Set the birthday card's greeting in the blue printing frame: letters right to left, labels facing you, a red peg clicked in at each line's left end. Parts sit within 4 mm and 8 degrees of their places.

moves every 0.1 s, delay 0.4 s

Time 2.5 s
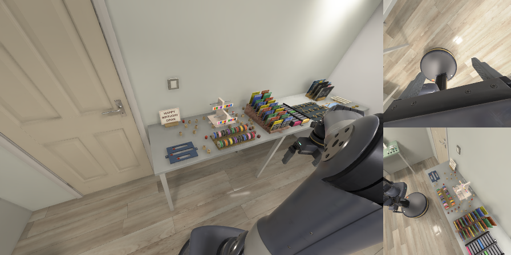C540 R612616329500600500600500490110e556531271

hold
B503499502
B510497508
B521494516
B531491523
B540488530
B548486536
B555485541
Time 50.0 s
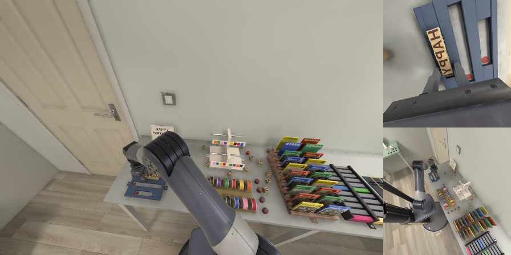C540 R432676346500600500489500401035e485567303

R547493528500474500500
R553498532500472500500
R556500534500474500500
R556499534500479500500
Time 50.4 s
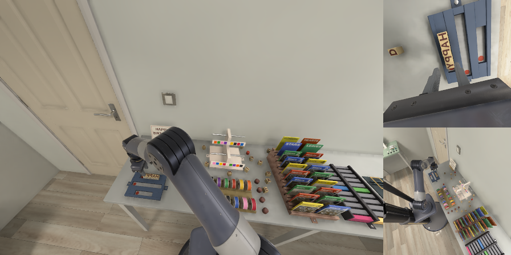C540 R436666349500600500497500400035e489562302

R555499534500488500500
R555500533500495500500
R552506531
R546514528
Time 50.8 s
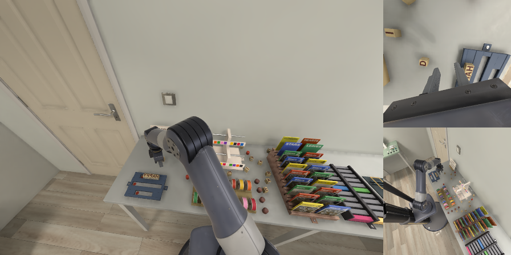C540 R457665362500600500535500406035e501558308

R533524519
R519531510
R507526503
R502515500
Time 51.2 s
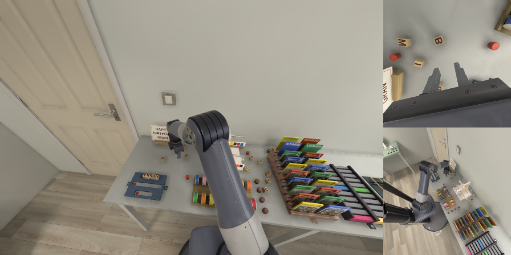C540 R480666377499600500546500411035e512558315

R501505499
hold
hold
R500499499500500500465
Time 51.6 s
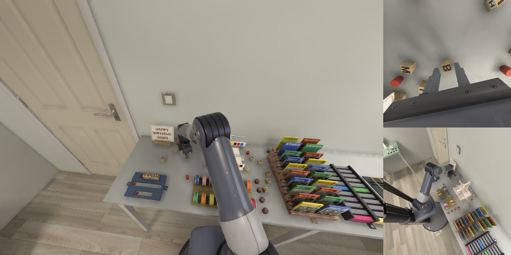C540 R490677383500600500546500411035e515565322

hold
hold
hold
hold
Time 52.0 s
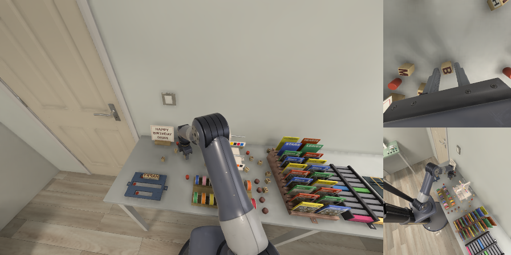C540 R490679383500600500545500411035e514565323

hold
R501496499
R501491499
R500484498
R498475495500501500500
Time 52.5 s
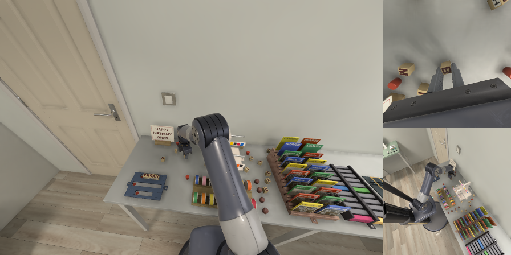C540 R489679383500600500546500411021e514566323

R492476486500505500500
R482484473500509500500
R474493462500512500500
R470497456500514500500
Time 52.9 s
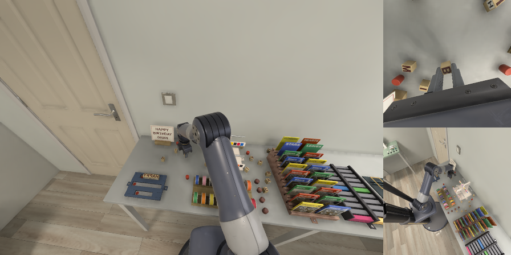C540 R489674383500600500545500411021e515564321

R468499453500515500500
R467499452500515500500
R467499452500516501500
R467500452500516501500
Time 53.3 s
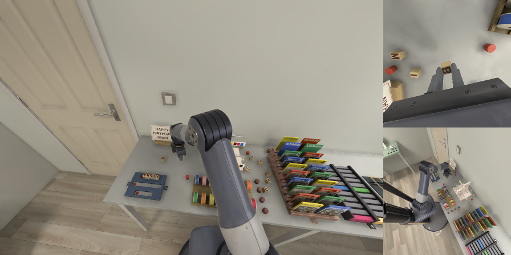C540 R480668370500600500532500405021e512557314

R468499453499515500500
R471499458499514500500
R478499467500511501500
R487500480500506501500
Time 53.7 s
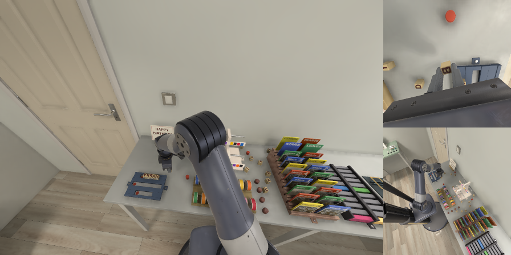C540 R466668350500600501509501400021e505552303

R494500491500503500500
hold
hold
hold
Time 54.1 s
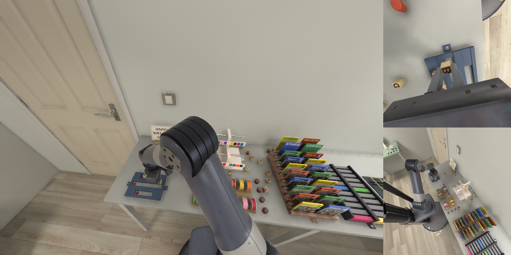C540 R455668334500600500491500400021e500549294

hold
R501505500
R500510500
R500512500
R500511500
